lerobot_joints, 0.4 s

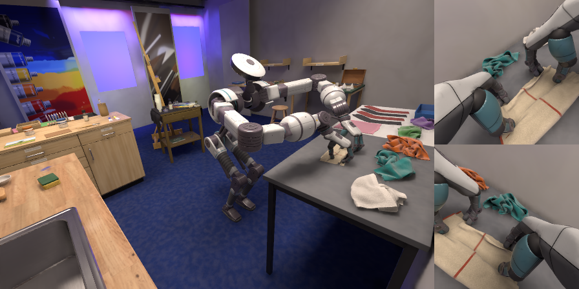R joints 121 29 -90 107 51 -73 78, 765 70 821, -2 10 -99, 99 13 0, 39, tips 21 28 153, 30 89 155, 6 87 154. L joints 141 60 -115 114 67 -46 54, 757 229 822, -3 -10 -99, -98 22 0, 42, tips 21 -28 153, 30 -89 155, 6 -91 154. Torso joints 280. Base. Camera 1107 -1068 1407, -72 57 -41, 65 76 -8
{"right_j1.pos": 121.0, "right_j2.pos": 29.2, "right_j3.pos": -89.6, "right_j4.pos": 107.3, "right_j5.pos": 51.1, "right_j6.pos": -73.4, "right_j7.pos": 77.9, "right_grip.pos": 33, "right_thumb_x.pos": 21.4, "right_thumb_y.pos": 28.1, "right_thumb_z.pos": 153.4, "right_index_x.pos": 29.7, "right_index_y.pos": 88.5, "right_index_z.pos": 154.6, "right_middle_x.pos": 5.8, "right_middle_y.pos": 86.5, "right_middle_z.pos": 153.5, "left_j1.pos": 141.5, "left_j2.pos": 60.3, "left_j3.pos": -114.9, "left_j4.pos": 113.6, "left_j5.pos": 66.9, "left_j6.pos": -46.3, "left_j7.pos": 53.6, "left_grip.pos": 35, "left_thumb_x.pos": 20.9, "left_thumb_y.pos": -27.5, "left_thumb_z.pos": 153.4, "left_index_x.pos": 29.8, "left_index_y.pos": -88.6, "left_index_z.pos": 154.9, "left_middle_x.pos": 5.8, "left_middle_y.pos": -91.1, "left_middle_z.pos": 154.2, "t1.pos": 279.6, "forward.pos": 0.0, "left.pos": 0.0, "turn_left.pos": 0.0}

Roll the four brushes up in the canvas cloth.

{"right_j1.pos": 120.7, "right_j2.pos": 29.5, "right_j3.pos": -89.7, "right_j4.pos": 108.4, "right_j5.pos": 49.6, "right_j6.pos": -73.4, "right_j7.pos": 78.9, "right_grip.pos": 40, "right_thumb_x.pos": 21.2, "right_thumb_y.pos": 22.8, "right_thumb_z.pos": 153.0, "right_index_x.pos": 29.7, "right_index_y.pos": 89.3, "right_index_z.pos": 154.5, "right_middle_x.pos": 5.8, "right_middle_y.pos": 93.7, "right_middle_z.pos": 155.4, "left_j1.pos": 141.3, "left_j2.pos": 60.8, "left_j3.pos": -115.0, "left_j4.pos": 114.2, "left_j5.pos": 66.3, "left_j6.pos": -46.3, "left_j7.pos": 53.9, "left_grip.pos": 40, "left_thumb_x.pos": 21.9, "left_thumb_y.pos": -25.0, "left_thumb_z.pos": 153.4, "left_index_x.pos": 29.8, "left_index_y.pos": -88.7, "left_index_z.pos": 155.3, "left_middle_x.pos": 5.8, "left_middle_y.pos": -97.2, "left_middle_z.pos": 155.2, "t1.pos": 279.4, "forward.pos": 0.1, "left.pos": 0.0, "turn_left.pos": 0.0}
